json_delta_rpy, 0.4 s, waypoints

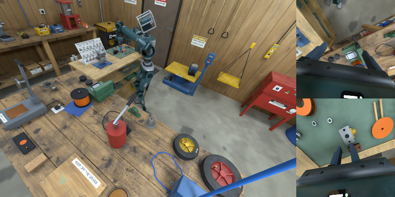R 151 -794 934, 1 0 -100, 48 -87 0, 25. L 390 357 1351, 0 0 -100, 0 100 0, 110. Base. Camera 491 1623 1887, -26 -67 -69, -96 25 12

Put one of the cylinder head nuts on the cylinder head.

{"right": {"position": {"x": -51.7, "y": 3.2, "z": -8.8}}, "left": {"position": {"x": 0.0, "y": 0.0, "z": 0.1}}, "base": {"forward": 0.0, "left": 0.1, "turn_left": 0.0}}
